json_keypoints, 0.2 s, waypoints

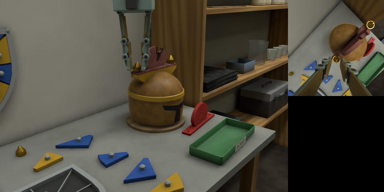R 697 632 240, 0 0 -100, -80 -60 0, 33. Camera 49 1241 420, 68 -67 -32, -71 -71 -3
{"arm": {"points": [696.9, 631.8, 360.1, 718.3, 647.9, 240.1, 675.7, 616.2, 240.0]}}

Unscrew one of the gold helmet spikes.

{"arm": {"points": [700.6, 633.4, 359.4, 729.6, 641.8, 239.4, 671.8, 625.4, 239.3]}}
